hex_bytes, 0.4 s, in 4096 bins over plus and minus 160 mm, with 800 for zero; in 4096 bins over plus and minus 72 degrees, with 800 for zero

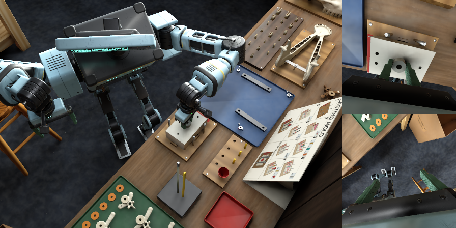R -412 922 510, 0 100 0, -89 0 -45, 110. L 52 1109 630, 0 100 0, -63 0 -77, 34. Base. Camera 1201, -1 85 52, 100 1 0

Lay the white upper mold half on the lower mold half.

80080080080080080000080180080D8008008008EA800800800
